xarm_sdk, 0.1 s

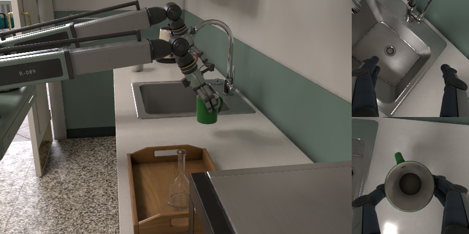R 804 -50 119, 46 8 -88, 17 -99 0, 69, tips 0 -45 145, 12 41 147, -12 42 147. L 812 256 197, 40 16 -90, 60 -79 13, 126, tips 0 75 145, 12 -73 147, -12 -74 147. Camera 479 -1337 582, 15 92 -36, 99 -16 1
right.set_servo_cartesian([803.5, -50.3, 119.5, 179.7, -27.8, 10.1])
right.set_gripper_position(466)
right.move_thumb(0.0, -45.1, 145.2)
right.move_index(11.5, 40.6, 146.7)
right.move_middle(-11.5, 41.6, 146.6)
left.set_servo_cartesian([812.5, 255.8, 197.0, 172.0, -24.2, 40.7])
left.set_gripper_position(850)
left.move_thumb(0.0, 74.9, 145.4)
left.move_index(11.5, -73.4, 146.6)
left.move_middle(-11.5, -74.0, 146.8)

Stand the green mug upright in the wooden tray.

right.set_servo_cartesian([799.3, -55.9, 125.8, 179.6, -27.7, 10.2])
right.set_gripper_position(368)
right.move_thumb(0.0, -14.3, 139.3)
right.move_index(11.5, 15.9, 142.6)
right.move_middle(-11.5, 16.8, 142.6)
left.set_servo_cartesian([812.2, 255.6, 197.2, 172.0, -24.2, 40.7])
left.move_thumb(0.0, 74.7, 145.5)
left.move_index(11.5, -73.8, 146.8)
left.move_middle(-11.5, -74.0, 147.1)
